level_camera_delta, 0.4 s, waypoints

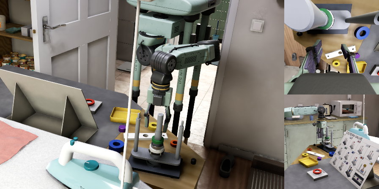R 104 630 1074, 0 100 0, -98 0 22, 58. Camera 760, 3 43 90, 100 -8 0

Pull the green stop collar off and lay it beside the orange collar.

R517486485500500500500
